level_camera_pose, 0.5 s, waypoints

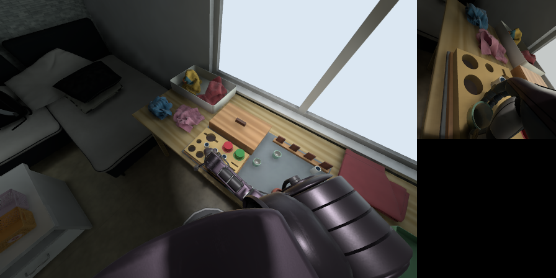R -4 712 321, 3 100 0, -18 1 98, 39, tips 13 11 104, 20 62 105, 5 63 105, -8 35 47, -18 35 43. Base. Head -21 57. Camera 1511, 0 84 54, 100 0 0
R499678330503600500482501598039t500500500i500500500m500500500r500500500l500500500 B500500500 E500500

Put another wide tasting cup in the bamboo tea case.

R499678330503600500482501598061t500493500i499518499m500513500r499499506l501498505 E501500
